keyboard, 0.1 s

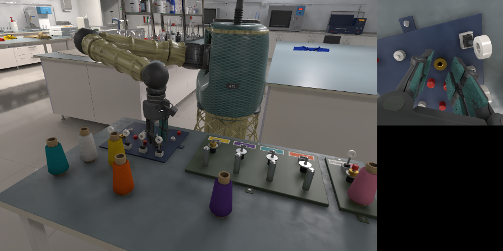R -103 413 756, 0 100 0, -77 0 -64, 34. Camera 455, 1 43 90, 100 -3 0

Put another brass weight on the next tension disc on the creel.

> f3
